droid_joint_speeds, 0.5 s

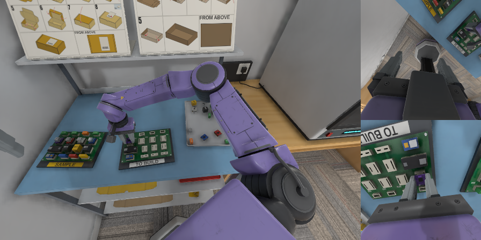R joints 110 17 60 83 90 83 -121, 541 -55 45, 0 0 -100, 45 89 0, 25. L joints 153 43 54 100 -8 -118 84, 441 210 309, 0 0 -100, 0 -100 0, 94. Torso joints 656. Base. Head -35 48. Camera 115 -45 571, 55 -39 -74, -58 -82 0

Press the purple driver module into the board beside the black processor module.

[-0.07, -0.02, -0.02, -0.03, -0.02, -0.06, 0.03, 1.00, -0.01, -0.01, 0.00, -0.02, 0.00, 0.00, -0.01, 0.00, 0.000, 0.000, 0.000, 0.000, 0.00, 0.00]
